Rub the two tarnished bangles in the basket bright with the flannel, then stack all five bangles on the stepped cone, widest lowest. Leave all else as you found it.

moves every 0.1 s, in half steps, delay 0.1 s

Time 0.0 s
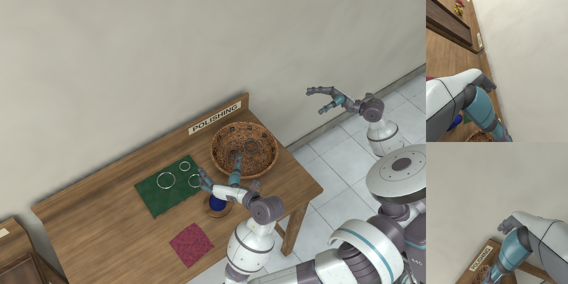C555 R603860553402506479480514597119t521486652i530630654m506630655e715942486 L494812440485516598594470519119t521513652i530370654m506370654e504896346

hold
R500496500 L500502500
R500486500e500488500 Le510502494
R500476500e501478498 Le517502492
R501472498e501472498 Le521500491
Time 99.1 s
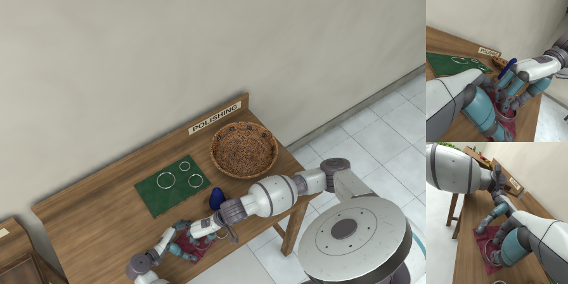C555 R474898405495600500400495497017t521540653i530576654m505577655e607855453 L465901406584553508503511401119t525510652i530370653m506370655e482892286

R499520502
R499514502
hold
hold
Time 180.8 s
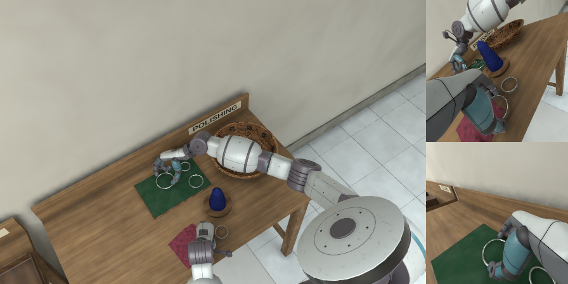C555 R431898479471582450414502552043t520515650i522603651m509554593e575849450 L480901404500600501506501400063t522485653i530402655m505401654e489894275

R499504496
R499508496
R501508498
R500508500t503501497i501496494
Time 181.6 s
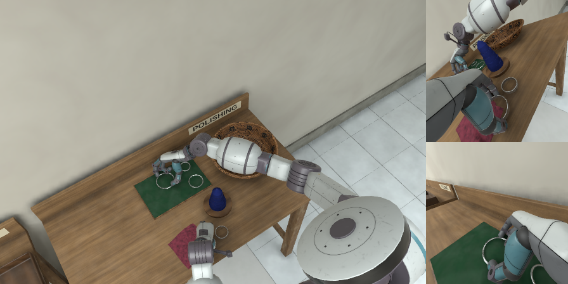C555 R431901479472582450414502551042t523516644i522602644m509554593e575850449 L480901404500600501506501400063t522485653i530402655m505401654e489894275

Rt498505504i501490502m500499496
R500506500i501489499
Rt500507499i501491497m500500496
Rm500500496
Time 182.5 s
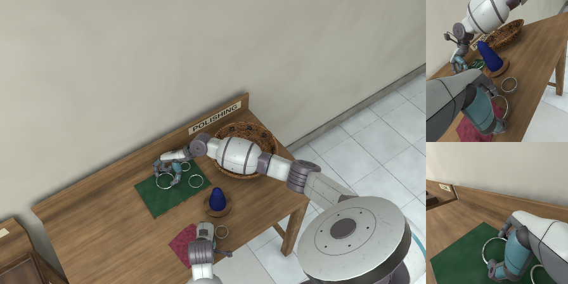C555 R431901479472582450414502551041t523517646i522601645m509554584e574850449 L480901404500600501506501400063t522485653i530402655m505401654e489894275

R500498500m500500496
R500494500
R500492500
R500490500m500502498
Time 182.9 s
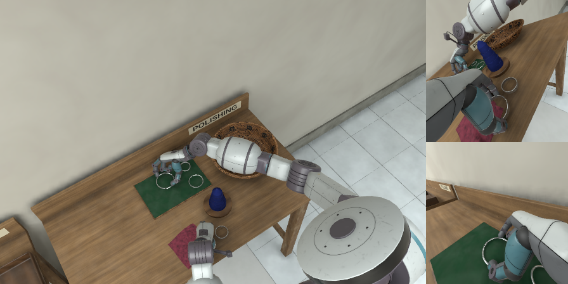C555 R431900479472582450414502552041t522516646i522600645m509554580e575850449 L480901404500600501506501400063t522485653i530402655m505401654e489894275

R500488500e502490507
R500486500
R500484500
R501486498
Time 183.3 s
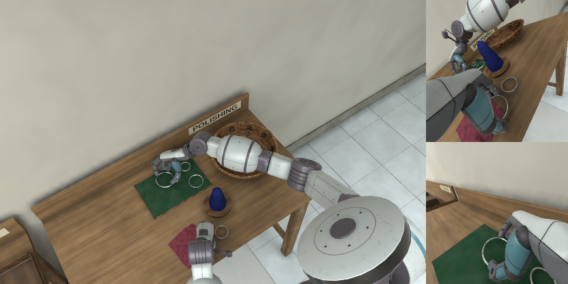C555 R431897479471582450414501552042t522516646i522600645m509556578e575848451 L480901404500600501506501400063t522485653i530402655m505401654e489893275

R500482500
R500482500
R500482500
R500484500
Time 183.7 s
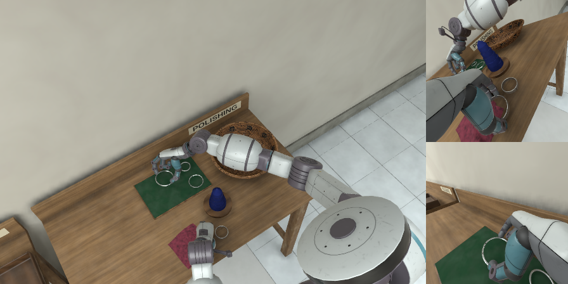C555 R431894479471582450414502552042t521516646i522600645m509556578e576848452 L480901404500600501506501400063t522485653i530402655m505401654e489893275

hold
hold
hold
hold
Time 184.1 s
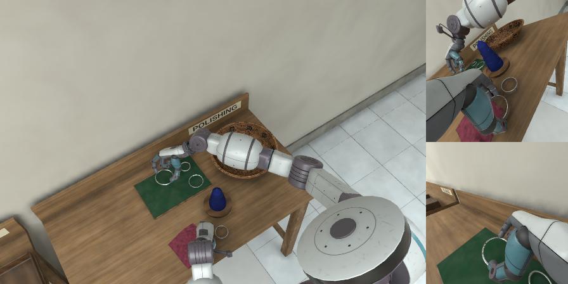C555 R431892479471582450414502552042t521516646i522600645m509556578e576847452 L480901404500600501506501400063t522485653i530402655m505401654e489893275

hold
R502480501 L500490500
R507458498 L500478500
R518444495 L500464500
R534446488 L500454500
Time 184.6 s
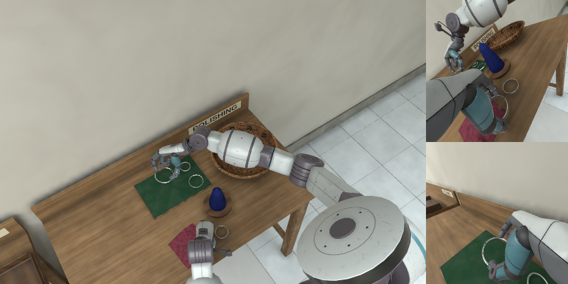C555 R432886478471582450414501552042t521516646i522600645m509556578e577846453 L480898404500600501506501400063t522485653i530402655m505401654e488893276

R559450483498504501500e574496526 L497440505504496499500
R579456476 L492430512510492501500
R591462471496504501500 L487428519516486500500
R591460469496504501500 L481428526521482499500
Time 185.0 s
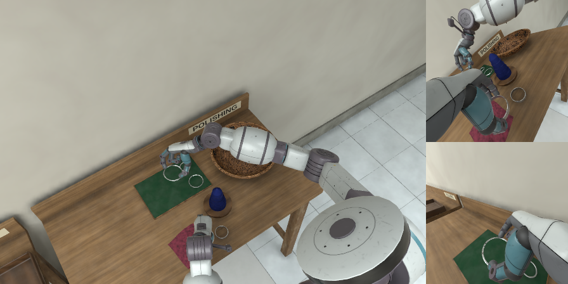C555 R445876474469581451416501554042t521516646i522600645m509556578e592845458 L479885406500600507510507401063t522485653i530402655m505401654e486893280

R591464469496504501500 L478434529525480499500
R591468469496502501500 L478438529525480499500
R593470469496502501500 L478444527525480500500e532514527
R593472469496504501500 L481448526522482502500
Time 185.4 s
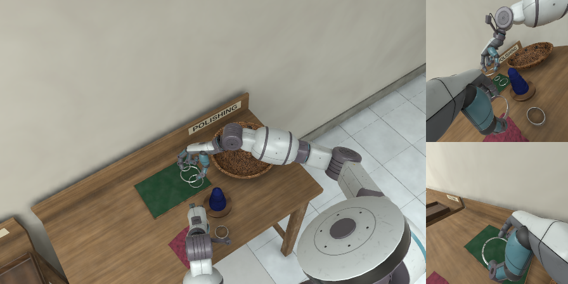C555 R464868468467580450418501557042t521516646i522600645m509556578e614846460 L474870412499597524524524406063t522485653i530402655m505401654e489894286

R593474469496504501500e600484498 L487460519516486500500
R593474469496502501500 L490472514512490501500
R591478471496502501500 L494488507
R583482470496502501500 L498498501502498501500
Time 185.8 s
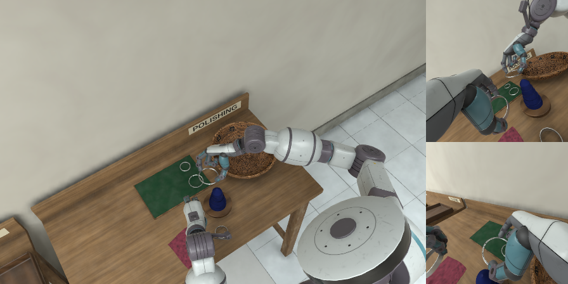C555 R484863461464579450420501560042t521516646i522600645m509556578e635843459 L471862417496594535533534412063t522485653i530402655m505401654e493896291

R564484478496502501500
R545488485
R522496494498500499500
hold
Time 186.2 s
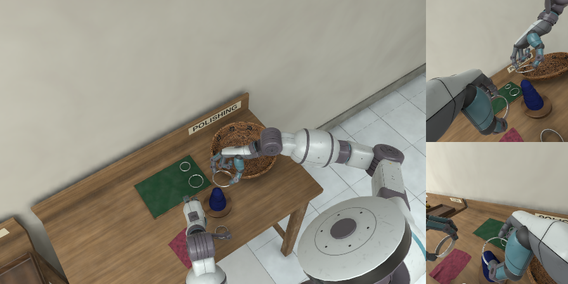C555 R497859457462578450421501561042t521516646i522600645m509556578e651839457 L471862417496594535533534412063t522485653i530402655m505401654e494896291

R500502500
hold
hold
hold
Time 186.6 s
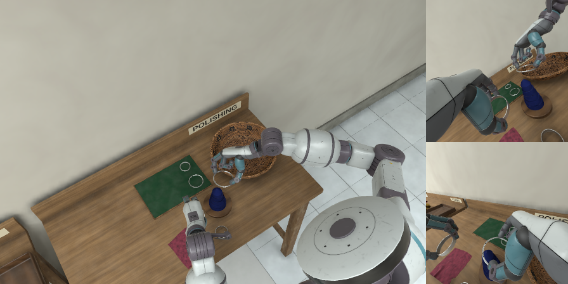C555 R497860457463578449421502561042t521516646i522600645m509556578e652839457 L471863417496594535533534412063t522485653i530402655m505401654e494896291

hold
R486506484503500495500
R472516466508500492500
R464534457509500490500
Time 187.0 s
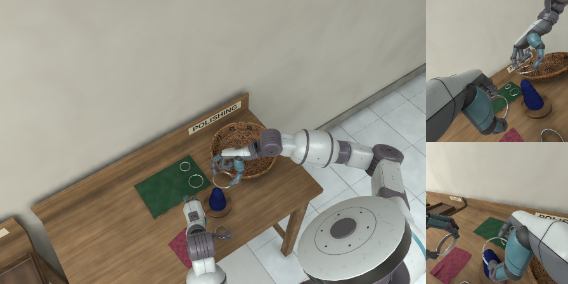C555 R495861455464579451421503561042t521516646i522600645m509556578e650840457 L471862417496594535533534412063t522485653i530402655m505401654e494896291

R469550461509500490500
R482566474e479524492
R494576492e498524485
R501580502t501507498e507526481
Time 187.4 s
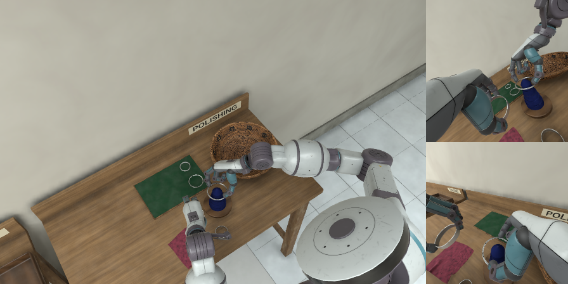C555 R490873448469583455421504561042t521516646i522600645m509556578e643845456 L470863417496594535533534412063t522485653i530402655m505401654e494897291

R502576501e506526479
R500564500
R500548500498500501500
R503530503490500508500
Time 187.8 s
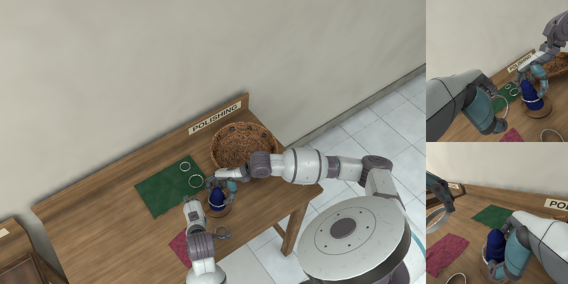C555 R490887448469583454421504561042t523516646i522600645m509556578e644850452 L471862417496594535533534412063t522485653i530402655m505401654e494896291

R506518508484500512500
R506506508489500511500
hold
R500500500
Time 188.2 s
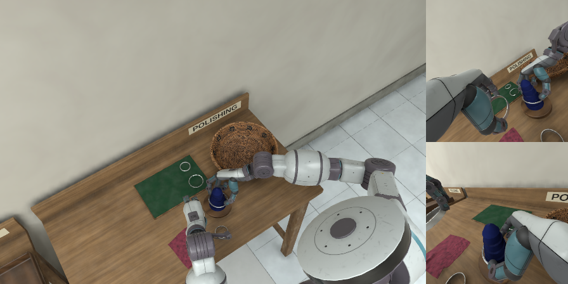C555 R491891449463577447420503560042t523516646i522601645m509556578e647852450 L471862417496594535533534412063t522485653i530402655m505401654e494896291

hold
hold
hold
R500506500501500498500
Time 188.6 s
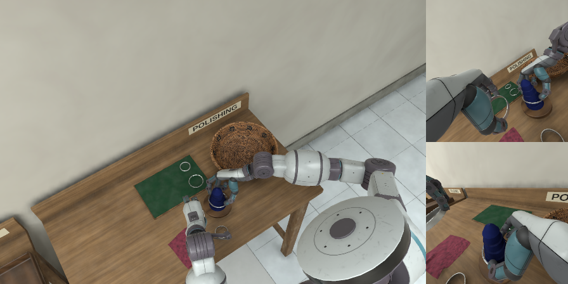C555 R491891449463577448420503560042t523516646i522601645m509556578e647852450 L471863417496594535533534412063t522485653i530402655m505401654e494896291

R497512497503500497500
R492512492
R490508489
R492506492
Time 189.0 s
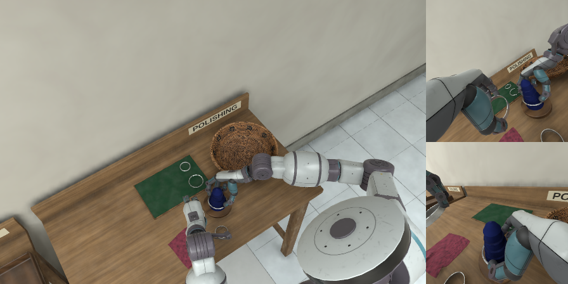C555 R490893448464578449421504561042t522516646i522601645m509556578e646853450 L471863417496594535533534412063t522485653i530402655m505401654e494896291

R495504497
R499504498501500498500
R499504496503500497500
R499504496507500496500
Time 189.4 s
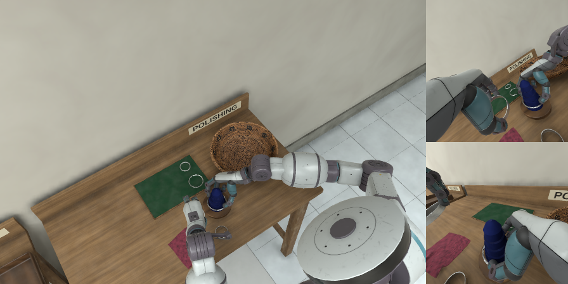C555 R489894447465579449420504561042t522516646i522601645m509556578e645854449 L471862417496594535533534412063t522485653i530402655m505401654e494896291

R497506497512500493500
R499508498518500486500t499506499i501491499
R499508498519502482500
R498506499514502487500
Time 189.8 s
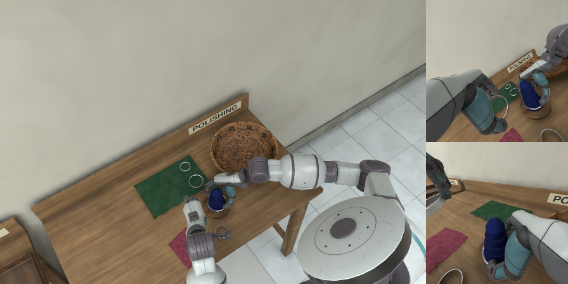C555 R489895448471586457421504561042t523516646i522601645m509556578e643854450 L471862417496594535533534412063t522485653i530402655m505401654e494896291

hold
R499504498502498499500
hold
hold
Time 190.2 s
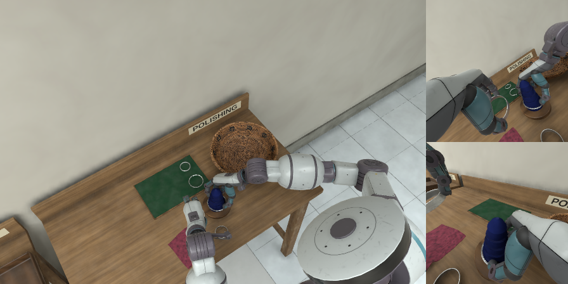C555 R489895448474588461421504561042t523516646i522601645m509556578e640854451 L471863417496594535533534412063t522485653i530402655m505401654e494896291

hold
R501508498497500503500 L511496522496504501500
R502514499492500506500 L524494548491510502500
R504516501490500508500 L540492575487514503500
R505516503490500508500t499505499i501494499 L548490590485518502500e457474604
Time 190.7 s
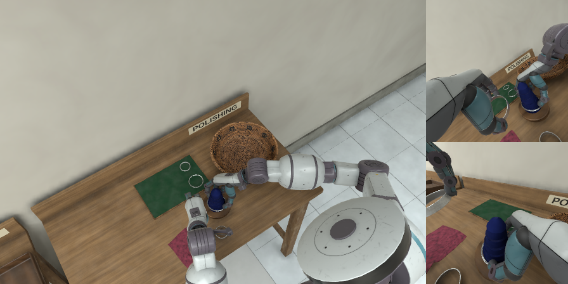C555 R489896448472586458421503561042t523516646i522601645m509556578e642854450 L473862421497595532530532410063t522485653i530402655m505401654e492896297

R503514503493500504500t499502500i500498500 L551488595482520504500e446462608
Rt499500501i500500501 L546490589485518502500e429450595
R502508501t498499502i499500502e503496503 L537492572487514501500e445456574
R500504500t498500502i499500502 L524494548492510500500
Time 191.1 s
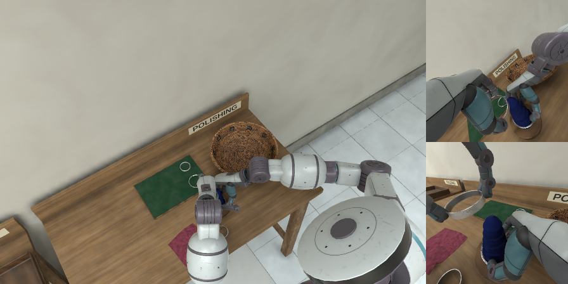C555 R490896448469583454421504561043t524516646i523602645m509556578e643854449 L484860440498598521517521404063t522485653i530402655m505401654e480888319

R500492500t499500503i499500503 L514492525498506499500
R502488499t500500504i499503506
R502472501t499496506i500505508m500499504
R505456505t498494504i501505507m500498509
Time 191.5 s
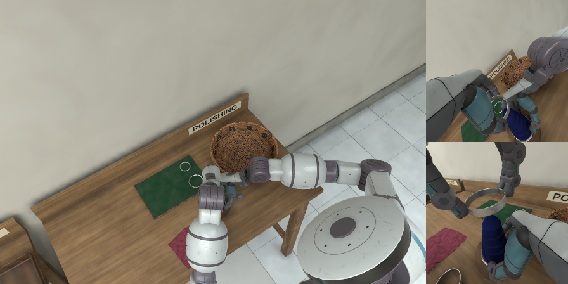C555 R490896448469583454421504561046t522514649i521605649m509556578e644853450 L487860446498599517512517402063t522485653i530402655m505401654e477884326

R518440526t499495502i501503503m500499510
R527436547500496500500t502500499i500496500m500499511
R509448565499484502500t501507494i499493497m500500507
R480470573499474502500i500492494
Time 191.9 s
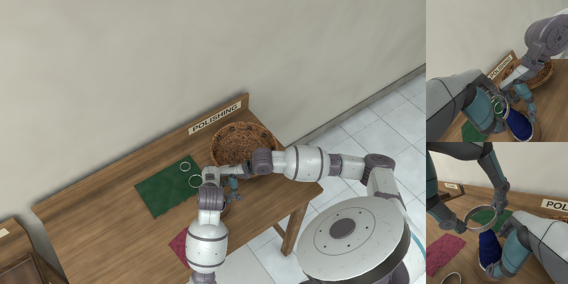C555 R493884453469583454420504561053t521508653i522608655m509554589e646847453 L487859446498598517512517402063t522485653i530402655m505401654e477884326

R453492574499468502500t500507496i500501500
R441508567498466501500t500507498i500499502m500500497
R436516561499466502500t500497503i500499497m500500501
R438518560501466502500t500498499i500496497m500500501
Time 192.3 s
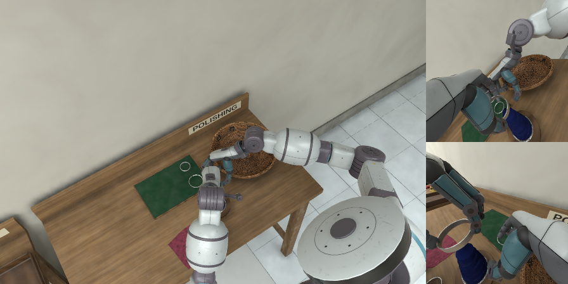C555 R486881468479582447409503541041t522518648i521605654m509554592e633844459 L487860446498598517512517402063t522485653i530402655m505401654e477884326

R438522560501464502500t500501499i500497500m500500501
R438528560501466502500t497500498i500500498m500500501
R439530556501468502500t499499499
R445528551502470501500t499498500
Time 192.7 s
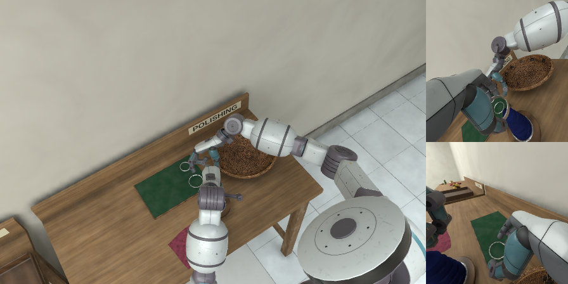C555 R473886481492582443401501516039t521518647i521600652m509554593e606844461 L487859446498598517512517402063t522485653i530402655m505401654e477884326

R459522539502476501500t501499500 L500500500
R472516526502484501500
R490510514
Rt501500500
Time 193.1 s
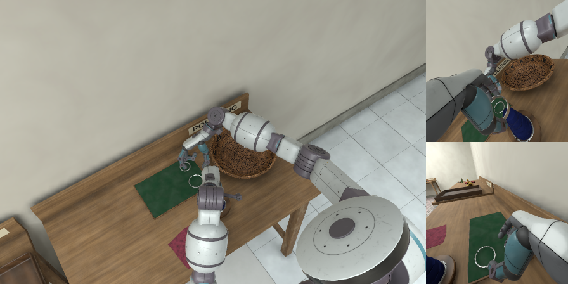C555 R464890489501581441400500498041t521516647i522600649m509554593e580839459 L487860446498598517512517402063t522485653i530402655m505401654e477884326

R503500503
hold
hold
hold
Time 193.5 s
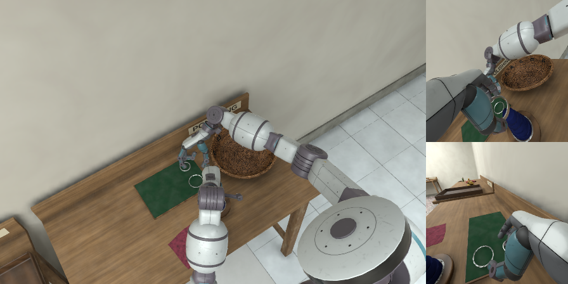C555 R464890490501582442400500497041t522516647i522600649m509554593e579838459 L487859446498598517512517402063t522485653i530402655m505401654e478884326

R500502500
hold
hold
hold
R504510476e520510501 L510516501499502498500
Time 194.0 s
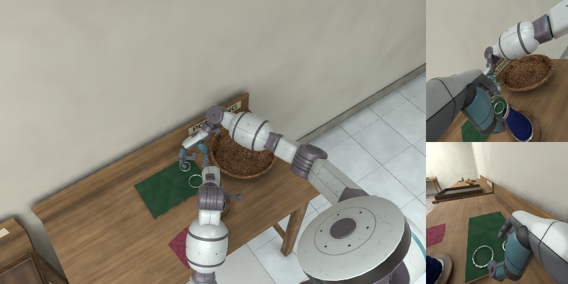C555 R464890490501582442400500498041t522516647i522600649m509554593e579838459 L487860446498598517512517402063t522485653i530402655m505401654e477884326

R508520455e540524498 L520534501499502496500e497506479
R510528449 L519554499e499512465
R508524456 L507566498e508518456
R503526472 L502572501
